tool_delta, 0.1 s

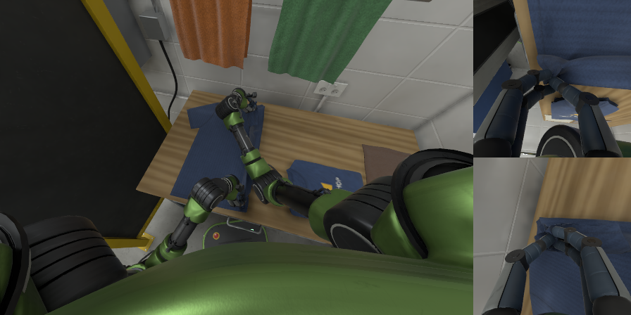R 80 592 622, 56 72 42, 11 43 -89, 0, tips 0 -4 145, 12 8 147, -12 9 146. L 23 666 156, 39 91 -16, 29 4 95, 0, tips 0 4 144, 12 -9 146, -12 1 143. Base. Head -8 62. Camera 1550, 0 88 47, 100 0 0

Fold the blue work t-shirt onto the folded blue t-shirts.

R533503502500495507500t500531478i500474486m500475486 L486500499501505503500t500471479i500526486m500515491 B500500500 E500500
